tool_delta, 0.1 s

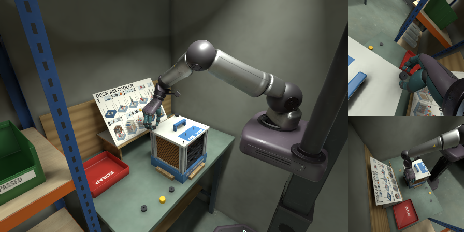R -101 480 827, 0 100 0, -63 0 -77, 34, tips 15 22 124, 24 71 126, 6 72 125, -10 41 60, -22 41 54. Base. Camera 735, 0 46 89, 100 -1 0

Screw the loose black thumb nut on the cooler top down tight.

R500500502499500486501t500500500i500500500m500501500r500500504l501499503 B500500500
